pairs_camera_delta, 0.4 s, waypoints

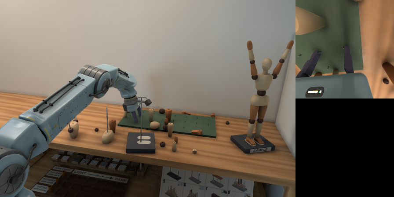R -57 105 1212, 24 93 27, -24 33 -92, 67. Camera 541, 2 -94 -34

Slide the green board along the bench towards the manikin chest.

position x=-156 y=-16 z=+35 rotation rx=+0.2 ry=-1.0 rz=+0.2 grip=-9
